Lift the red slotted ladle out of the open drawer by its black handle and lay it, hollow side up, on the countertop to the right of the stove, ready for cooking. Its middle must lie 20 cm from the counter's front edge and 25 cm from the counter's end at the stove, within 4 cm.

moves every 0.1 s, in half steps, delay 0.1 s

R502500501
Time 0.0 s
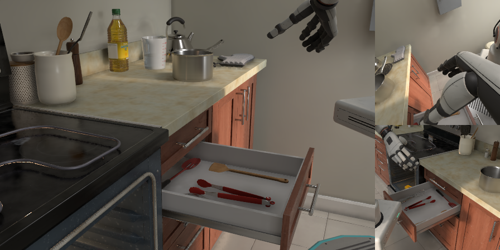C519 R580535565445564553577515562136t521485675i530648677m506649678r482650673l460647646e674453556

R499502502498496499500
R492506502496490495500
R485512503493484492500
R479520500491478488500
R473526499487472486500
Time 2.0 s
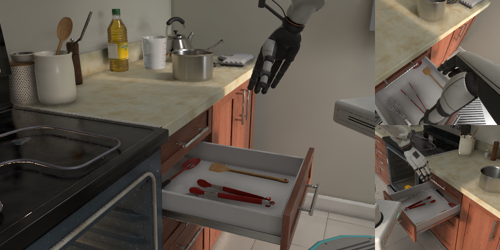C519 R555572555466589469495531595136t521484675i530649677m506649678r482650673l460647646e673454557

R484552496490466501500
R484552496489466503500
R485556494492464507500
R484558491494464510500
R487560490498466512500
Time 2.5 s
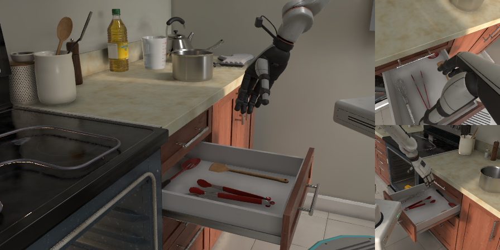C519 R550589551479584450459539583136t521484675i530649677m506649678r482650673l460647646e660455558

R487558490498470515500
R490548494501476514500
R496530500504486509500
R499516502503492506500
R499512497502494505500
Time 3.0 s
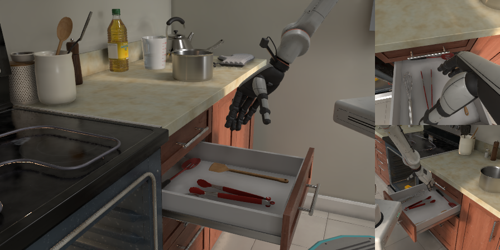C519 R547600549481583447441533574136t521484675i530649677m506649678r482650673l460647646e650458559

R498514495502494504500
R499514497502494504500
R499514502504494505500
R499514502504496505500
R498514499504496505500
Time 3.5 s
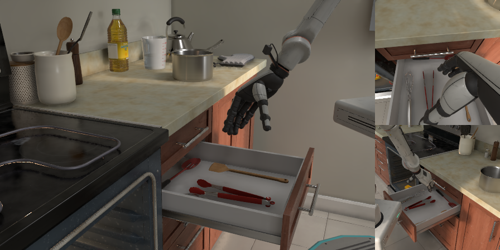C519 R547604548481583448435529570136t521484675i530649677m506649678r482650673l460647646e646459559

R495526493509490508500
R494544487516484512500
R491556483523482513500
R492558482525484512500
R493558480528484511500
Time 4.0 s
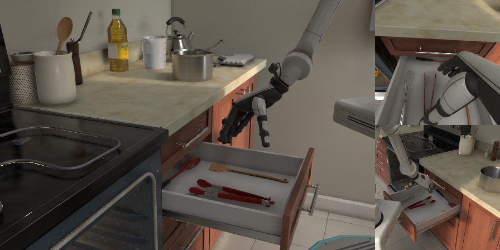C519 R544617545479589460424511564136t521484675i530649677m506649678r482650673l460647646e633465556

R496558479534486510500
R497556477534486508500
R496552475534488508500
R496546475533490507500
R499542477532490504500
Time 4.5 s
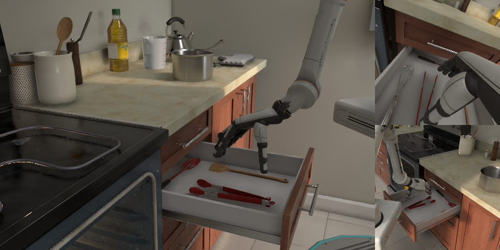C519 R543631541476596485417488554136t521484675i530649677m506649678r482650673l460647646e621475546

R500534479526492503500
R500526484519494504500
R500514491512496502500
R502506497
R501500498
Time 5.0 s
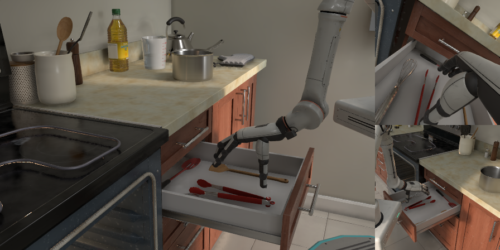C519 R542638538474597502414476545136t521484675i530649677m506649678r482650673l460647646e614484535

hold
hold
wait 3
R502496504
hold
R502498501
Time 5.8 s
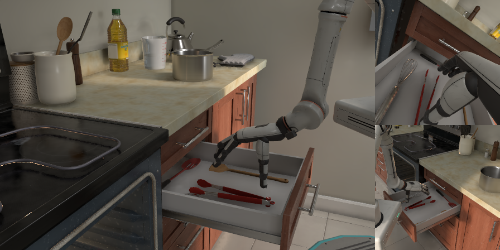C519 R543638538474597502414476546136t521484675i530649677m506649678r482650673l460647646e614484535

hold
hold
Rt515510503i501507497m500503500
Rt560546498i502521491m500515497r499508498l499502499
Rt583588475i505539477m500535492r498517494l495509494
Rt559616446i507543467m500554476r495540479l489519486
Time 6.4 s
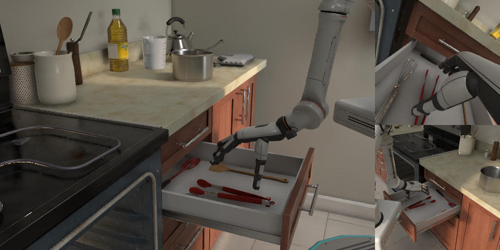C519 R543638538474597502414476546128t567514677i532665670m506661676r482655671l459649645e614484535

Rt496614435i505530474m501547472r494543472l487520483
Rt469573456i503514486m501522484r496525483l489518482
Rt474530483i501506493m500510490r498513487
Rt488507498i501505495r499507493
Rt495502500i499502498m500494505r501494505l500501499
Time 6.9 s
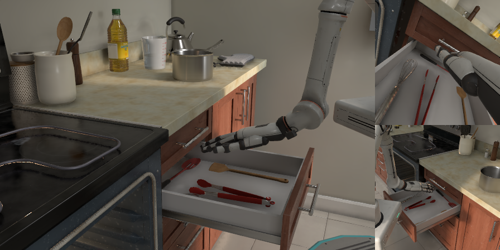C519 R543638538474597502414476546040t583646607i537699644m506716647r475702642l445671625e614484535

Ri496487512m500486513r503487513l502497503
Rt499501499i497491510m500486513r503487512l502496504
Ri498491508m500485512r503486511l502495505
Ri499493506m500487509r502485511
Ri499492507m500491506r501487508
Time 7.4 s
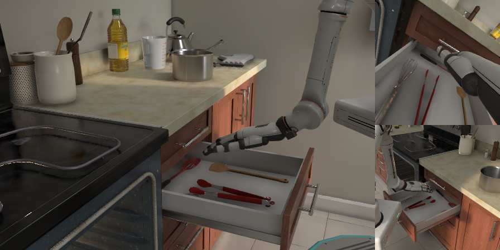C519 R543638538474597502414476546024t579647606i534690653m506696664r479684658l447667630e614484535

Ri499494505m500493503r501491505
Ri499491507m500495502r500494502
Ri499489508m500495502r500496501
Ri499490507m500494502
Ri499493504
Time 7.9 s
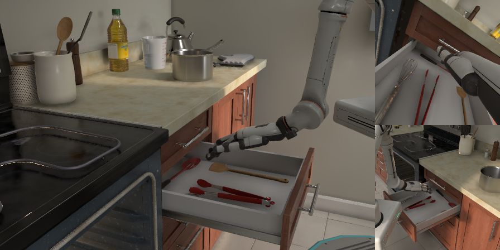C519 R543638538474597502414476546011t579647606i533674665m506685670r480671665l447666631e614484535

Ri500497502
hold
hold
R491510504502500501500
R478524510502500504500
R463540516502502504500
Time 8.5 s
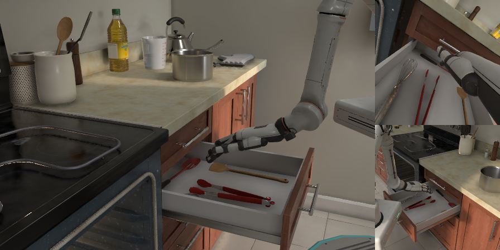C519 R540641539473596503414475545007t579647606i532669667m506681671r480670665l447666631e611487535

R451550521504502505500
R445556524508502507500
R440562528507502508500
R439558527507502511500
R438552529509502512500
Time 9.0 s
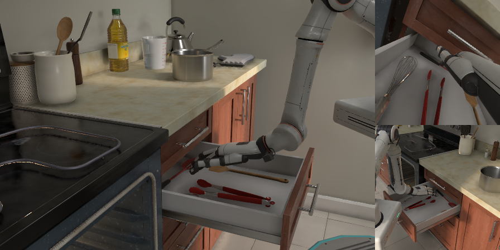C519 R526655545469595508416469545007t579647606i532669667m506681671r480670665l447666631e601502536

R438544529508500514500
R434540531509500517500
R437532531508500518500
R440524528506500517500
R443516527504500514500
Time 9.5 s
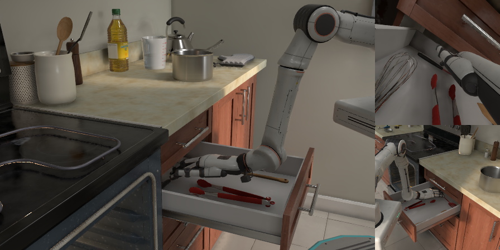C519 R508667553458589515421456543007t579647606i532669667m506681671r480670665l447666631e592523540

R444512526503500511500
R452510523502498508500
R462510518501498507500
R480512511496500502500
R499512502495498497500
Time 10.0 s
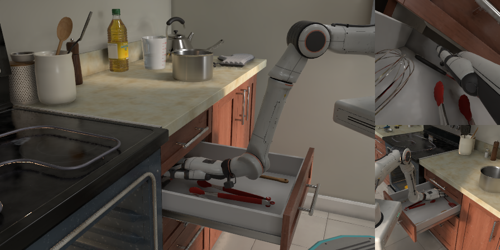C519 R494671559452586516424450541007t579647606i532669667m506681671r480670665l447666631e589534545

R518506492494498494500
R531496486495496493500
R539492481495496493500
R543490481495496493500
R542492483496496491500
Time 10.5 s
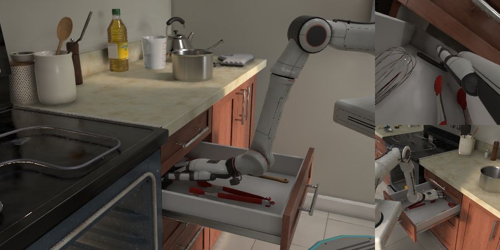C519 R501672556457590510420457542007t579647606i532670667m506681671r480670665l447666631e590531545

R539490483496496491500
R538492482496496491500
R538492482496496491500
R539490483496496491500
R538490485496496491500
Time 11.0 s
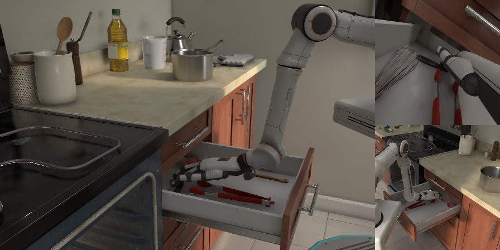C519 R512670551464593506415465540007t579647606i532670667m506681671r480671665l447666631e592522544

R536492486496496491500
R533494487495498493500r500500501
R528492486497498494500
R528492488497496494500
R517494494
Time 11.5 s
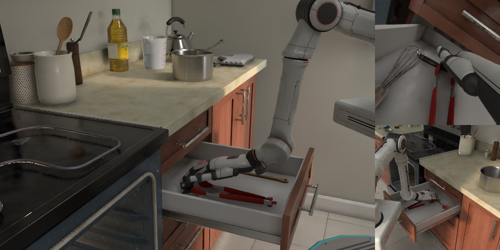C519 R522668546470595502412472538007t579647606i532670667m506681671r480671666l447666631e594515542

R508498498499500497500i499500500
Ri499501499
Ri499502499
Ri500505496
R503500499501502498500i501507496
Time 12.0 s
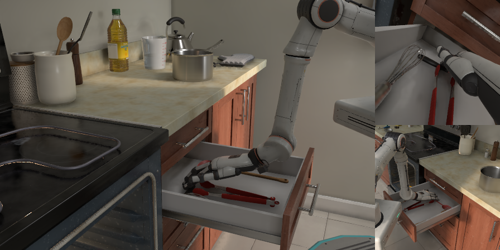C519 R523667546471596501411473538007t579648606i532671666m506681671r480671666l447666631e594514542

R505500496502504497500i502507496
R506498494504504498500i502506496r500499499
R504498493505504496500i500496502
R504498493505504496500i499493505r500498500
R504498493505504496500r501498501
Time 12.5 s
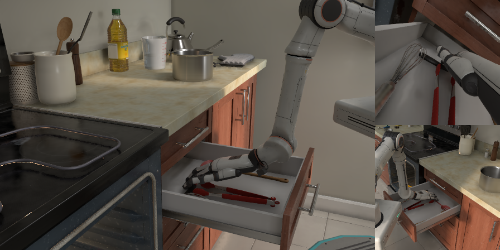C519 R524668544474597505412475540009t579648606i533674664m506681671r480671664l447666631e595513539

R506498494505504496500i499494504
R506498494505504496500i499493504r500500501
R505498496504506498500i498493504r500501500
R506500494505504496500i498491505
R507502495505504496500r500501500
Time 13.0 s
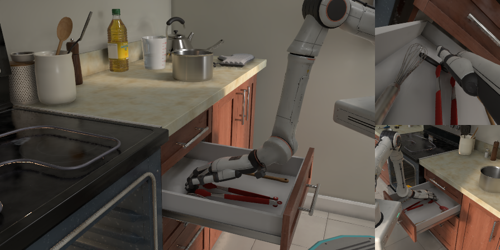C519 R525667543477597510413475543007t579647606i532670667m506681671r480670665l447666631e596512535

Ri500493504
R500496504499500497500i502497501
R491486508495498497500i503505497
R491468508491498500500i503507496
R496448507488496500500i501507496
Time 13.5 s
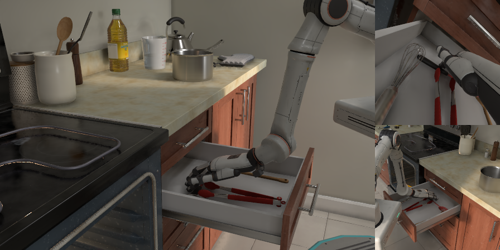C519 R524665543479597510413477544004t579647606i533664671m506681671r480671666l447666631e597511535

R497438510482494499500i500507496
R496442516477492496500i499506497
R495454520474490492500i499505497
R493462521473490491500i499501499
R494472519476494493500
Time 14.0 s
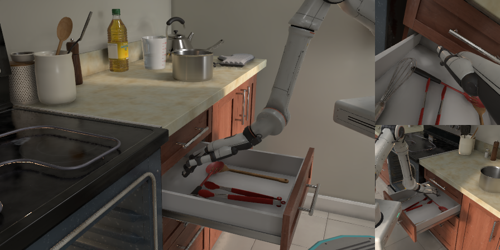C519 R523651546483598487409490540007t579647606i532670667m506681671r480671666l447666631e602495550

R497480514484496496500
R501488507492498498500
hold
R502498501
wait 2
Rt510493504i499498502m499494502r500499500
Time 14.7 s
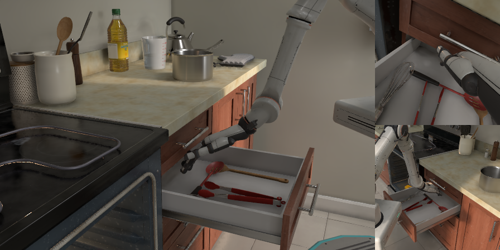C519 R522648547486597480408495539007t579648606i532670667m506681671r480671666l447666631e604493554

Rt530462524i496492504m499462506r500476507l500494505
Rt523420550i492484507m500407487r502420496l504457519
Rt480387562i492483506m503400448r505395454l516407502
Rt416378542i494492503m504435437r505425426l521404454
Rt429421517m503478459l511444440
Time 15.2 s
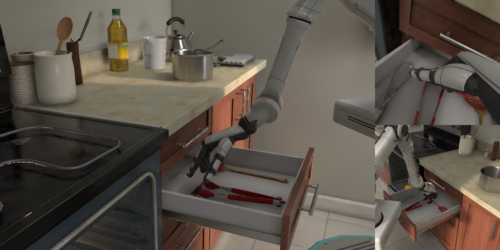C519 R522648547486597480408495539044t588544670i523646677m507572637r484567638l461586643e603493554

Rt459464499r501497477l510488460
Rt487488497i500501500m500498491r500500492l504500488
Rt491495498m500500493r500501495l502501494
Rt494497499r500500497l501500497
Rr500501498l500500498
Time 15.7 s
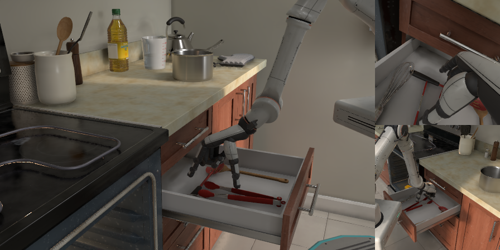C519 R522648547486597480408495539098t523485675i521647677m509562606r486557595l470555586e603493554

Rl500501499
Rl500501499
Rt500502501i500498501
R500500500t500507501i500492501
R497502501t500512501i500488501
R496502502497500501500t500514501i500489500
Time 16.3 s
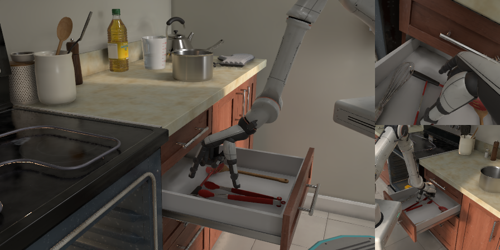C519 R522648547486597480408495539092t522488676i522640678m509562606r486557593l470555585e603493554

R495500504i500488500
R495500504i500488500
R496502502i500488500
R496502502t500502498i500488500
R496502502t500508499i500488493
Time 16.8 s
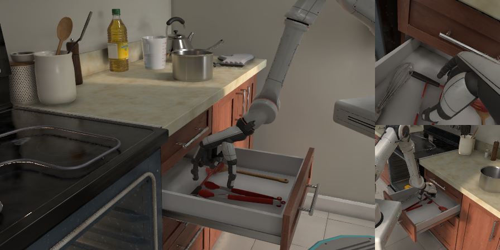C519 R520649548486597479408495539069t522501677i522620678m509562606r486557593l470555585e602494555

R496502502t500511500i500488487
R496502502t500512500i502488480
R496502502t500512499i502490486
R496502502t500511495i502490493
R496500502t500510489i500498499
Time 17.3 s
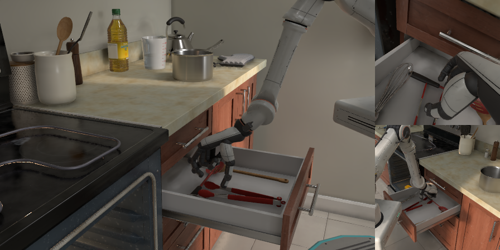C519 R519650548486597479408495539040t522519676i524598657m509562606r486557593l470555585e602495556

R496500502t501511481i501496500
R496502502499500502500t501511484i500498500
R496504502t501510490
R495504504t500503500i500499499
R494504503t499503502i501492497m500500497r500500498l501500498
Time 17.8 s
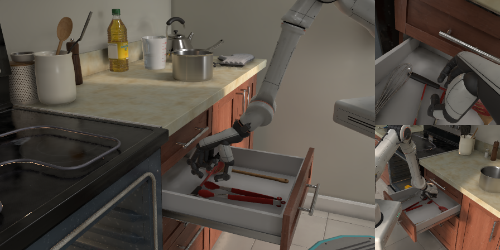C519 R517651549485597478408495539020t523537655i524594656m509562606r486557593l470555585e601497556

R494504503498500499500t500497499i500499500m499500500r500500501l501500500
R494506503t501499497m500500501r500500501
R493506505t501504498
R490506506t501505500
R488508505
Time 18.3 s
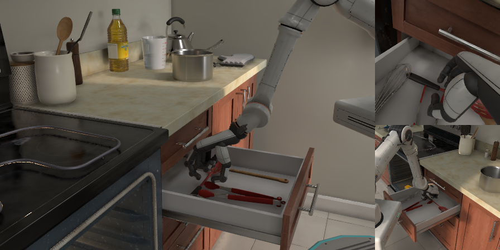C519 R515653550486596477408496539018t524538655i524592656m509562605r486557594l470555585e599499557

R490512506498500499500
R490512506
R489510507500502500500
R490510506501502498500
R490510506
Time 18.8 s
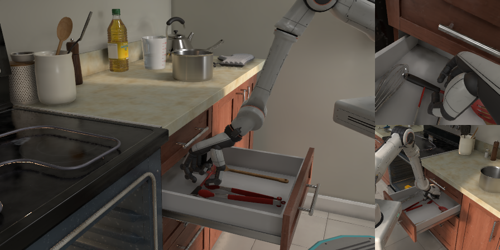C519 R512657552487596477408497539016t524540655i524593656m509562605r486557594l470555585e597503558

R490512506498500499500
R493512505
R496514502499500497500
R496512502499500497500
R499508502
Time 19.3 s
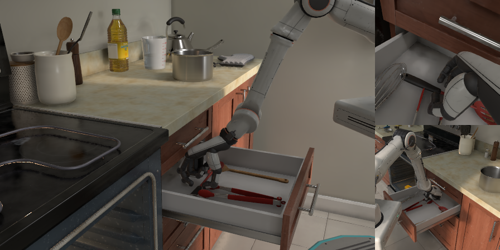C519 R509661553489596476408500539016t524540655i524593656m509562605r486557594l470555585e596507559

R500502500500500500500
hold
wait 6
R501498498
R503502499
R503506499
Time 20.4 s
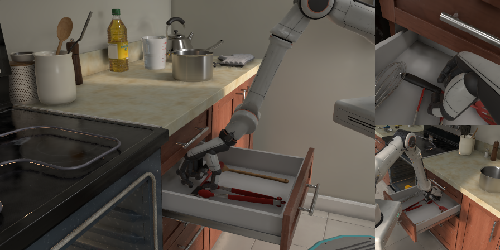C519 R509662553490596476408500540016t524540655i524593656m509562605r486557594l470555585e595508559

R503508499
R503508499
R503508499
R503508499499500497500
R502508501
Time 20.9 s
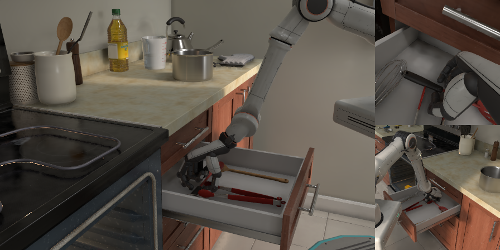C519 R509664552490597476408500539016t524540655i524592656m509562605r486557594l470555585e594510559

R502498501500500500500
Ri500501501
hold
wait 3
R500502500t500504499i500496500
R500506500t500505500i500495500
